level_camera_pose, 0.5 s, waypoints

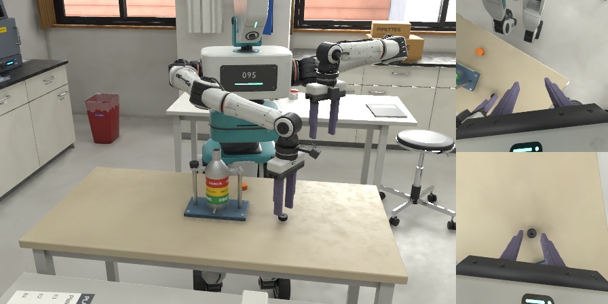R 165 649 1152, 0 100 0, -64 0 -77, 48. L 310 490 1365, 0 100 0, 87 0 49, 69. Base. Camera 693, 0 38 93, 100 0 0
R541662538500600500436500423048 L578622591500600500587500549069 B500500500

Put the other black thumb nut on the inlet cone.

R541669538
